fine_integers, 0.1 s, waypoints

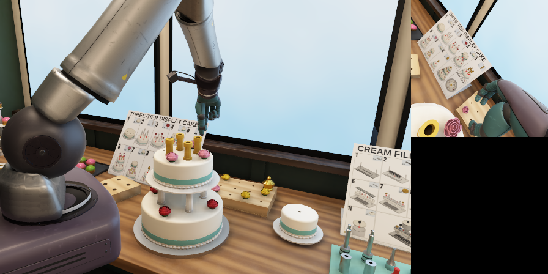R 551 251 1099, 0 0 -100, 63 78 -1, 39, tips 15 20 124, 24 74 125, 6 74 125, -10 40 66, -21 39 59. Base. Camera -14 -501 1343, 59 76 -28, 80 -60 4
55057,25055,109900,-10421,-29603,83,3920,1472,1985,12390,2409,7399,12507,639,7411,12483,-983,4027,6572,-2145,3939,5939,0,0,0

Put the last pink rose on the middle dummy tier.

57486,25873,106503,-7285,-30595,22,3940,1483,1962,12392,2407,7406,12505,636,7418,12479,-991,4019,6526,-2068,3950,5953,-7,-21,0
